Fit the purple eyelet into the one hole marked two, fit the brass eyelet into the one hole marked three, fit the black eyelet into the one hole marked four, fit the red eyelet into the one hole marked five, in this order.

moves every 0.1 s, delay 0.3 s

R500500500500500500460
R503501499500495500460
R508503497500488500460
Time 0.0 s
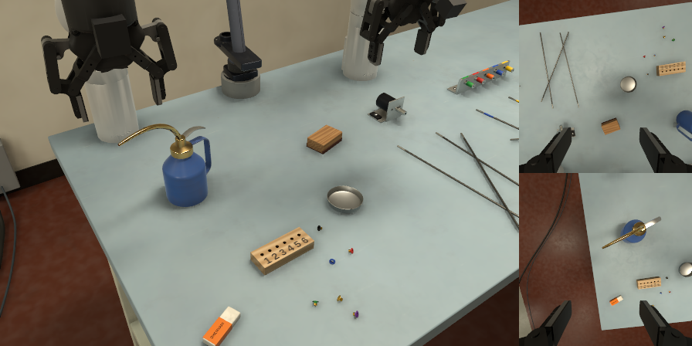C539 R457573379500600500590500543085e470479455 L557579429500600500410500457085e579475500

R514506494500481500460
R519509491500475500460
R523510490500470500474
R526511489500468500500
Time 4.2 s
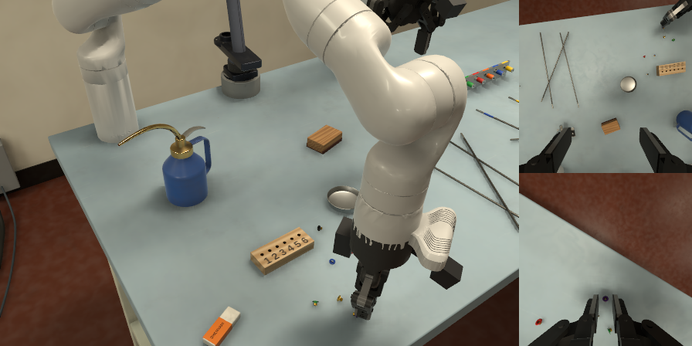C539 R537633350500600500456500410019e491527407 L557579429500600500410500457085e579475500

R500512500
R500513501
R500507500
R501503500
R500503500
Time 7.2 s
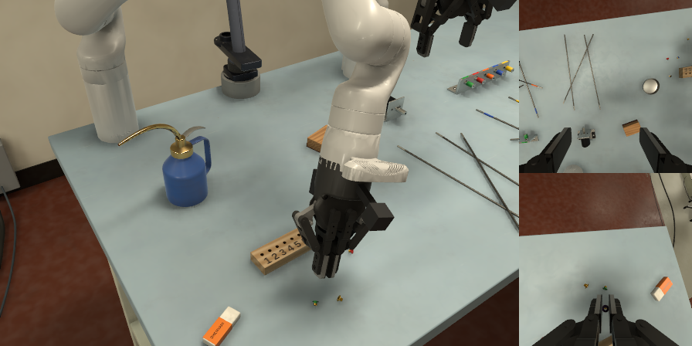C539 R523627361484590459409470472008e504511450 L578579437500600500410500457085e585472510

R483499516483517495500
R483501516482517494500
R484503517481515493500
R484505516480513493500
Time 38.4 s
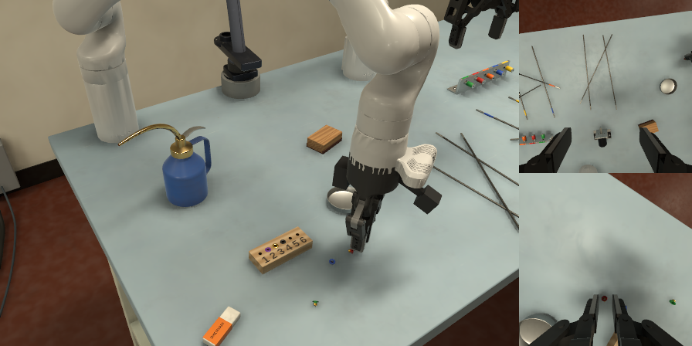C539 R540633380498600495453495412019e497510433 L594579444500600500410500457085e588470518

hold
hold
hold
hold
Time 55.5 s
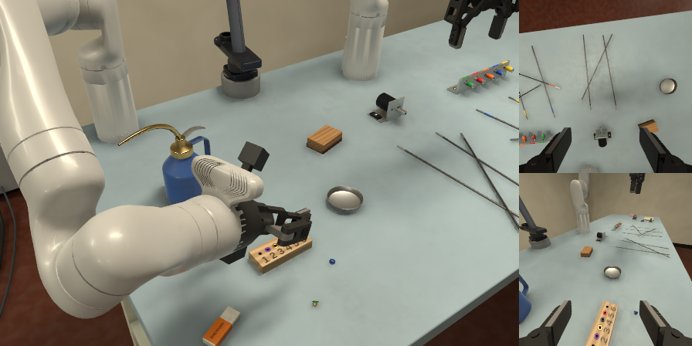C539 R507609376551545574582500443085e426536373 L594579444500600500410500457085e588470518

hold
hold
hold
hold
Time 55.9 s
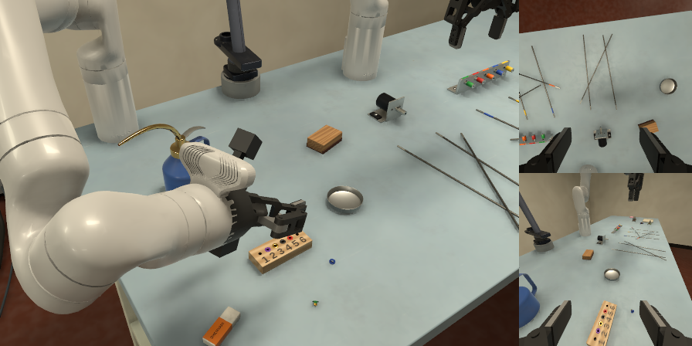C539 R505604374551545574582500443085e425534373 L594579444500600500410500457085e588470518

hold
hold
hold
hold
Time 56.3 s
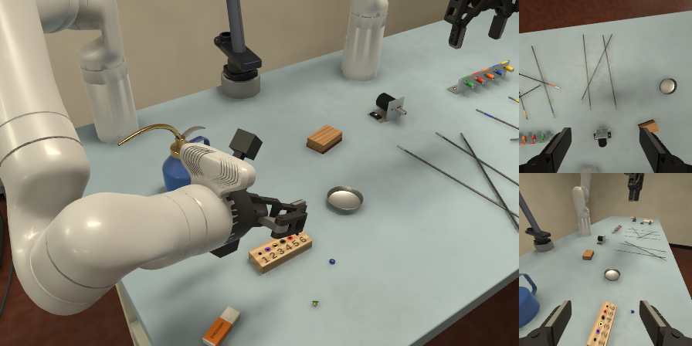C539 R505604374550544574583500444085e426534373 L594579444500600500410500457085e588470518

hold
hold
hold
hold
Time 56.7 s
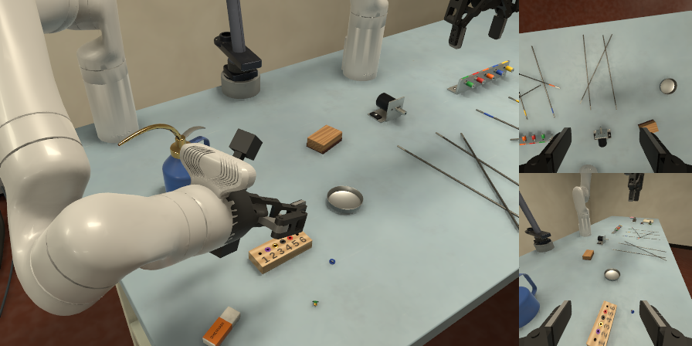C539 R505604374550544574583500444085e426534373 L594579444500600500410500457085e588470518

done
